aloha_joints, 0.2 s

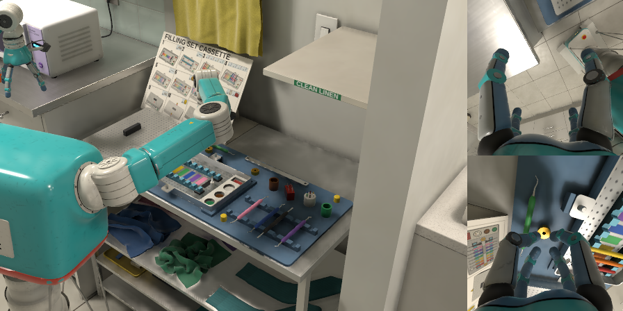R joints 95 51 -82 64 -80 87 80, 609 -279 809, 0 0 -100, -68 73 0, 24, tips 0 -18 123, 19 0 123, 0 19 123, -19 0 123. L joints 100 69 -50 106 -65 114 -22, 410 249 1010, 0 0 -100, 0 -100 0, 126, tips 0 73 123, 73 0 123, 0 -73 123, -73 0 123. Torso joints 266. Base. Camera -861 -921 1789, 78 29 -55, 35 -94 0
[1.752, 1.200, -0.880, 1.856, -1.136, 1.985, -0.382, 1.00, 0.000, 0.073, 0.123, 0.073, 0.000, 0.123, 0.000, -0.073, 0.123, -0.073, 0.000, 0.123, 1.658, 0.886, -1.426, 1.118, -1.398, 1.511, 1.391, 0.19, 0.000, -0.018, 0.123, 0.019, 0.000, 0.123, 0.000, 0.019, 0.123, -0.019, 0.000, 0.123, 0.266, 0.000, 0.000, 0.000]

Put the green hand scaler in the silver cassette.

[1.752, 1.200, -0.880, 1.856, -1.136, 1.985, -0.382, 1.00, 0.000, 0.073, 0.123, 0.073, 0.000, 0.123, 0.000, -0.073, 0.123, -0.073, 0.000, 0.123, 1.659, 0.801, -1.435, 0.906, -1.395, 1.517, 1.476, 0.19, 0.000, -0.018, 0.123, 0.019, 0.000, 0.123, 0.000, 0.019, 0.123, -0.019, 0.000, 0.123, 0.266, 0.000, 0.000, 0.000]
